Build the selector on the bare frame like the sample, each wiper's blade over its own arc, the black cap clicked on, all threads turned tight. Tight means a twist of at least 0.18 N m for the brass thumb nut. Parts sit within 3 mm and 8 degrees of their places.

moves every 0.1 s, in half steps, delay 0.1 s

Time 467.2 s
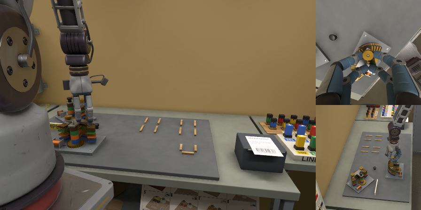C518 R438564428500600500530500405022t518481647i518519647m482508643r482492643e440420382

Rt500499500i500501500m500502500r500498500
Rt500498500i500503500m500503500r500497500
Rt500494500i500505500m500509502r500491502
R502500499500488500500t500496500i500504500m500511502r500489502
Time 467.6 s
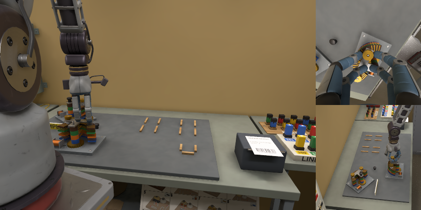C518 R438564428500600500528500404028t518478647i518522647m482512644r482488644e440420382

R506500491500446500500t500499500i500502500m500510503r500490503
R509500485500404500500m500507502r500493502
R512500485500384500500
R514500489500380500500
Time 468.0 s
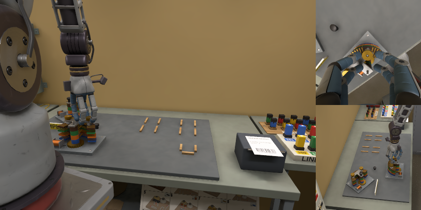C518 R439564426500600500570500428031t518477647i518524647m482522646r482478646e441419381

R516500492498380501500
R517500496498380501500m500501500r500499500
R518500503501380502500
R518500505501382502500
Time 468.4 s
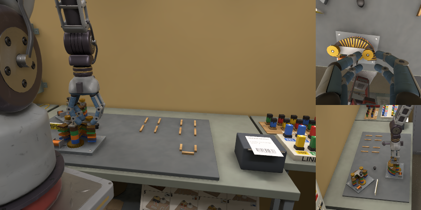C518 R442564424500600500599500510031t518477647i518524647m482523647r482477647e443419380

R515500509500382500500
R512500511500380500500
R511500514500380500500
R508500516498380501500
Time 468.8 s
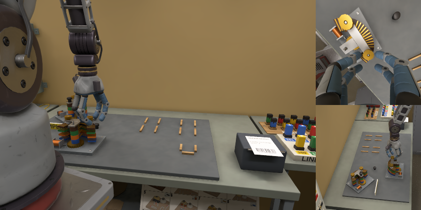C518 R446564427500600500554500584031t518477647i518524647m482523647r482477647e445419381

R504500517498380501500
R499500517501380502500
R495500518501380502500
R492500517500382500500
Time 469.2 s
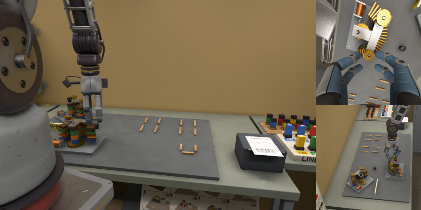C518 R446564431500600500457500590031t518477647i518524647m482523647r482477647e445421383

R488500515500382500500
R485500510500380500500
R483500506500380500500
R483500504499380503500
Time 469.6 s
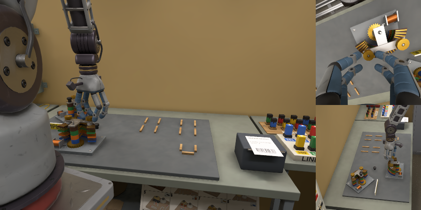C518 R443564433500600500406500534031t518477647i518524647m482523647r482477647e444421384

R483500499499380503500
R482500495500382500500
R485500491500382500500
R486500490501380502500t500503500i500498500m500498500r500502500
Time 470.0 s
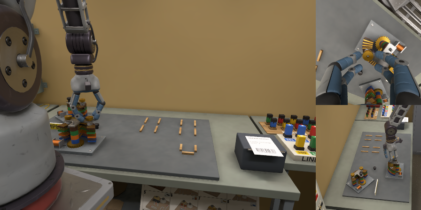C518 R440564433500600500415500448031t518477647i518524647m482523647r482477647e442421384

R489500486501380502500t500506500i500495500m500495500r500505500
R492500484500392500500i500495500
R496500491500436500500t501502500i500495500m500495500r500505500
R498500497500478500500t500503499i500498500m500498500r500502500
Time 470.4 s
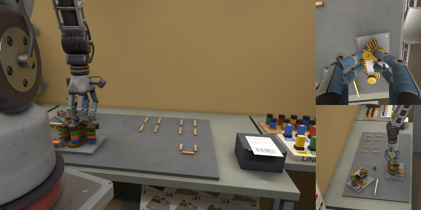C518 R438564430500600500479500402023t518480647i518520647m482519647r482481647e440420383

R500500500t500507498i500494498m500494498r500506498
Rt500510496i500489496m500490496r500510496
R501500502500510500500t500511496i500488495m500489496r500511496
R502500506500550500500m500493497r500507497
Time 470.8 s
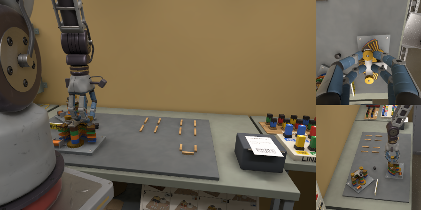C518 R438564430500600500482500402020t519482647i518518646m482511644r482489644e440420382

R506500513500594500500m500497499r500503499
R510500515500616500500
R512500511500620500500
R515500509499620498500
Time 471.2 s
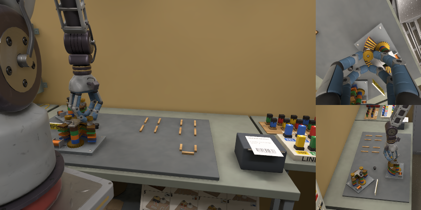C518 R439564432500600500423500436019t518482647i518518646m482507643r482493643e441421383

R518500505499620498500t500508497i500491497m500501500r500499500
R517500501500618500500t500506498i500492497m500503501r500497501
R518498498500618500500t500507497i500490496m500501500r500499500
R517500494499620498500t500508497i500488496m500499500r500501500
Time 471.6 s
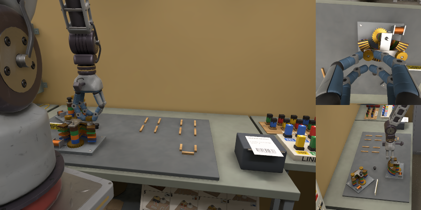C518 R443565433500600500402500519020t518482647i518518646m482509643r482491643e443422384

R517500489499620498500i500487496m500498499r500502499
R513498487500620500500
R511500484500620500500
R507500481499618498500i500487495
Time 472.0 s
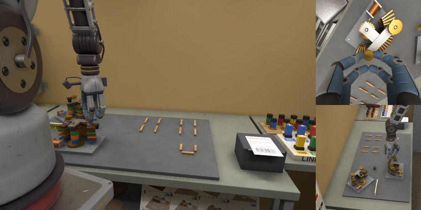C518 R446565431500600500454500589019t518483646i518519646m482508642r482492642e445421383

R503498482499618498500
R498498482499620498500
R495500482499620498500
R492500484500620500500
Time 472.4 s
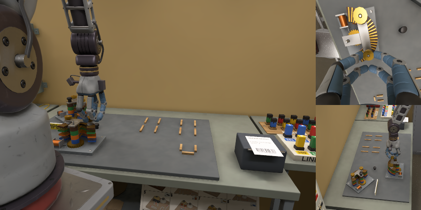C518 R446565427500600500541500591019t518483646i518518646m482507642r482493642e445420382

R489498486500620500500
R485498488499618498500
R483500492499618498500
R482500497502620499500
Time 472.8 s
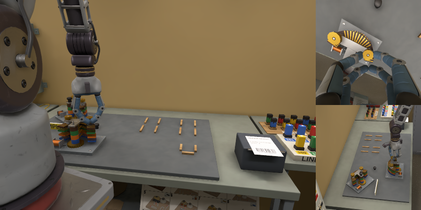C518 R443565425500600500599500515019t518482647i518517646m482507642r482493642e443419381

R482500502502620499500
R483500506500620500500t501510497i499489497
R485500510500620500500t501507498i499492498
R489500512499620498500t500502499i500497499
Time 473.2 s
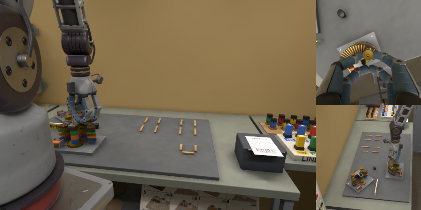C518 R439565425500600500580501440019t518482647i518517646m482507642r482493642e442419381

R491500513499612498500t499500500i500500499m500501500r500499500
R495500508500570500500t500500499i500501500
R498500504500526500500t500500499i500501500m500502500r500498500
Ri500501500
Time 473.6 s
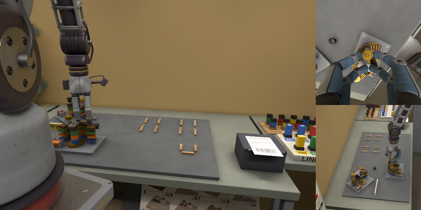C518 R438565428500600500528500404023t517479647i518518646m482508642r482492642e440420382

Rt500498500i500503500m500503501r500497501
Rt501497500i500505500m500504501r500496501
R502500499500486500500t501497500i500503500
R505500492500446500500t500499500m500507501r500493501
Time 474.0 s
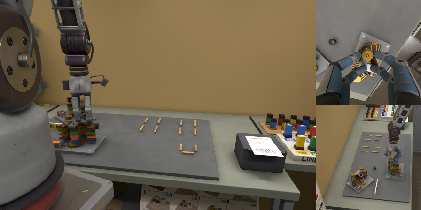C518 R438565428500600500531500405030t518476647i518523646m482512643r482488643e440420382

R507500488500408500500m500508502r500492502
R511500488501392502500t500501500m500508503r500492503
R513500491501390502500i500501501m500506502r500494502
R515500493500390500500m500504501r500496501
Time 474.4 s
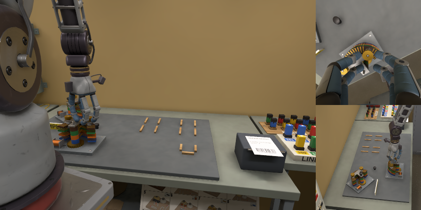C518 R440565426500600500582500443030t518476647i518523646m482520646r482480646e441419381

R517500496500390500500
R518500498500392500500
R515500502500392500500
R514500507498390501500
